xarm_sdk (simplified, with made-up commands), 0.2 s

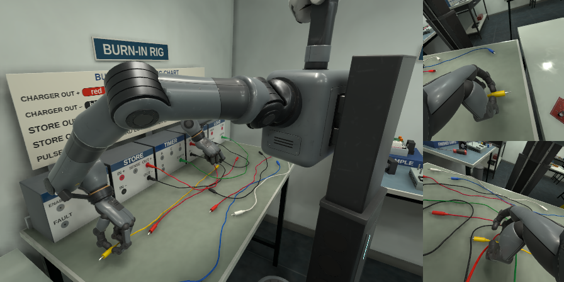R 467 0 49, 17 -30 -94, -98 -13 -13, 13, tips 17 26 108, 26 67 109, 6 43 75, -13 41 66. L 273 551 27, -11 32 -94, 74 66 14, 0, tips 16 -34 107, 25 -55 109, 6 -45 63, -14 -43 56. Base. Camera -243 677 495, 69 -64 -33, -68 -73 0
right.set_servo_cartesian([467.1, 0.0, 49.4, -172.0, -18.4, -85.1])
right.set_gripper_position(113)
right.move_thumb(17.2, 25.9, 107.6)
right.move_index(25.8, 66.9, 109.1)
right.move_middle(5.6, 43.4, 74.6)
right.move_ring(-13.1, 40.5, 66.4)
left.set_servo_cartesian([272.9, 550.8, 27.1, 171.7, -17.8, 134.3])
left.set_gripper_position(0)
left.move_thumb(16.2, -34.3, 107.1)
left.move_index(24.7, -55.5, 108.5)
left.move_middle(5.6, -45.0, 63.2)
left.move_ring(-13.6, -43.0, 56.0)
base.move(0.0, 0.0, 0.0)

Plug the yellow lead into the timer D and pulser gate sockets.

right.set_servo_cartesian([467.1, 0.0, 49.3, -172.0, -18.4, -85.1])
right.set_gripper_position(112)
right.move_thumb(16.5, 25.7, 107.8)
right.move_index(26.1, 67.3, 109.4)
right.move_middle(5.6, 43.6, 74.2)
right.move_ring(-13.3, 40.5, 66.5)
left.set_servo_cartesian([273.1, 550.8, 27.1, 171.7, -17.8, 134.3])
left.move_thumb(19.0, -42.0, 103.6)
left.move_index(23.7, -48.3, 103.9)
left.move_middle(5.6, -44.5, 63.5)
left.move_ring(-13.4, -42.6, 56.4)
